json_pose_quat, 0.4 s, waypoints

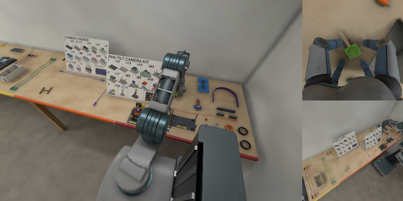R -27 -625 27, 4 11 -99, 93 -38 -1, 83, tips 0 -51 157, 51 0 157, 0 51 157, -50 0 158. Base. Head -74 50. Camera -39 89 749, 17 -61 -77, -96 -27 0
{"arm": {"position": [-0.027, -0.625, 0.027], "rotation": [0.036, -0.828, -0.558, -0.047], "gripper": 0.083, "thumb": [0.000, -0.051, 0.157], "index": [0.051, 0.000, 0.157], "middle": [0.000, 0.051, 0.157], "ring": [-0.050, 0.000, 0.158]}, "base": [0.000, 0.000, 0.000], "head": [-1.299, 0.878]}

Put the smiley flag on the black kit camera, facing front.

{"arm": {"position": [-0.027, -0.625, 0.069], "thumb": [0.000, -0.052, 0.157], "ring": [-0.051, 0.000, 0.158]}}
